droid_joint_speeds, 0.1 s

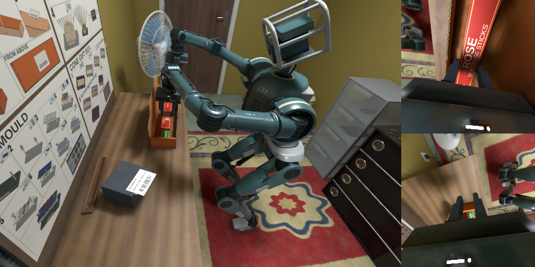R joints 101 49 -81 90 98 -107 -47, 489 -268 162, 1 1 -100, -100 1 -1, 24. L joints 97 9 -88 74 91 -93 -25, 519 -1 89, 8 0 -100, 100 1 8, 39. Torso joints 254. Base. Camera 463 786 634, -11 -76 -64, -99 5 11

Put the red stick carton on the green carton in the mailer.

[-0.01, 0.02, 0.00, 0.00, 0.00, 0.01, -0.02, 0.78, 0.00, -0.02, 0.00, 0.00, -0.01, 0.02, -0.01, 0.70, 0.000, 0.000, 0.000, 0.00]
